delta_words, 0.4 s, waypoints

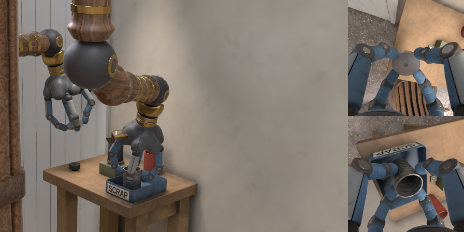R -92 584 1616, -19 95 26, 14 -24 96, 52, tips 0 -35 178, 36 0 178, 0 37 179, -36 0 179. L -304 502 1847, 24 95 19, 90 -30 33, 49, tips 0 34 178, 34 0 179, 0 -34 179, -34 0 179. Camera 1450, 1 24 97, 100 -5 0

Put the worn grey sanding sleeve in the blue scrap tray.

R up 6 away 1 open 11t500493500i506500500m500506500r494500500 L up 1 close 15t500488495i482502492m500517492r518500492
